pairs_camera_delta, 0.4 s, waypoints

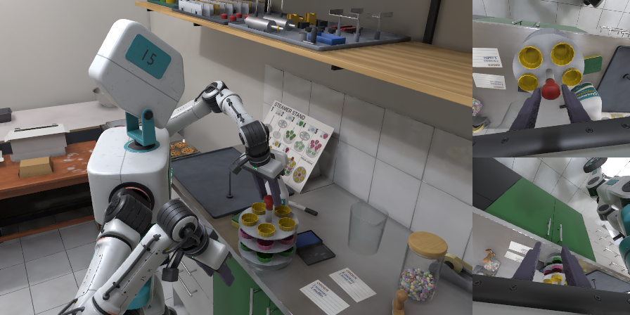R -38 274 965, 28 61 75, -81 -27 52, 44. L 106 127 1277, 23 74 63, -70 -32 63, 46. Base. Camera 878, 2 -90 -43

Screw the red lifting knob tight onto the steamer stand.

R: position x=+0 y=+0 z=+0 | L: position x=-2 y=+1 z=-2 rotation rx=-14.6 ry=-6.6 rz=+13.1
